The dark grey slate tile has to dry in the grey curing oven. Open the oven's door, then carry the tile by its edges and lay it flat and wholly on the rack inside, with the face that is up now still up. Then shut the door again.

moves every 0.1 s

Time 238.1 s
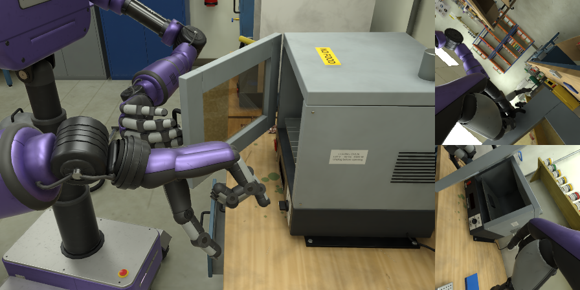C532 R507633394554582480571469564081t526509718i526654720m510577630r483571616l463569604e328610385 L473629470583481448553499585000t526431716i537409718m507406719r478402713l452406691e464619651

R498499496499502500500 L539499466500489501500e491500458
L541498468500489502500i499510497m500507497r501505498e490499459
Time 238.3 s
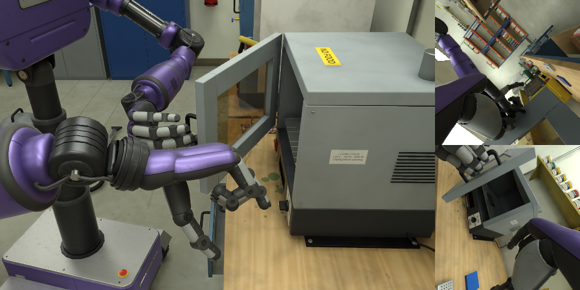C532 R507633393553582480571469563081t526509718i526654720m510577630r483571616l463569604e328610384 L482629463588481456545499590000t526431716i537409718m507406719r478402713l452406691e462620641

L543498471500489502500e489497460
L545498474500489501500e484503462
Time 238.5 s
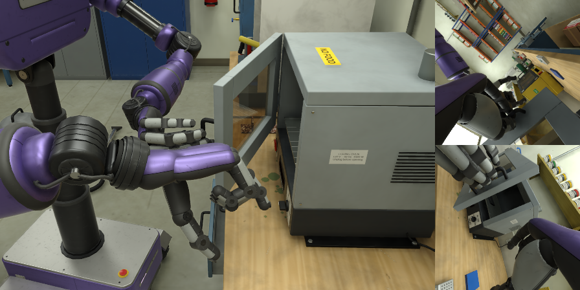C532 R507633393553582479572470563081t526509718i526654720m510577630r483571616l463569604e328610384 L492629457592482465535499593000t526431716i537409718m507406719r478402713l452406691e459620631

L547498476500489501500
L547498479499490501500l500501500
